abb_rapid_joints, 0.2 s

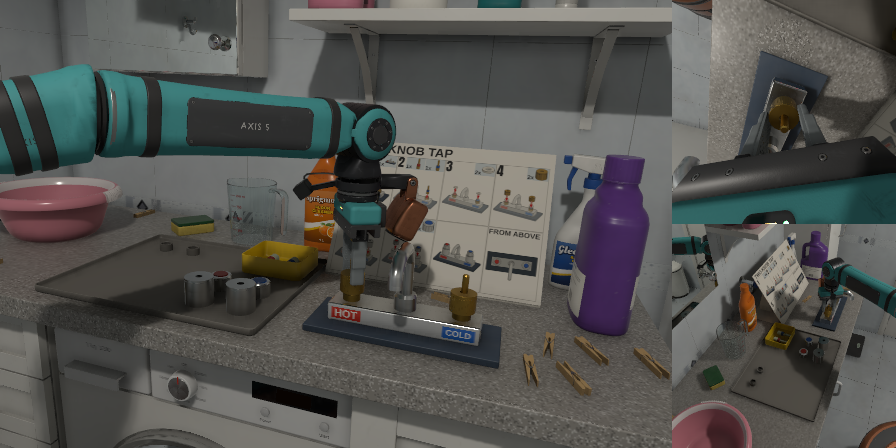R joints 30 9 85 0 86 23, 663 -342 90, 0 0 -100, 80 60 0, 38. Camera -70 -622 381, 89 38 -26, 40 -91 4
MoveAbsJ [29.6,9.2,84.7,0.1,86.0,23.2], vmax, fine, tool0;
g_MoveTo 38.5;

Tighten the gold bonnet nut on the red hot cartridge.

MoveAbsJ [29.6,9.3,84.6,0.1,86.0,23.4], vmax, fine, tool0;
g_MoveTo 29.7;
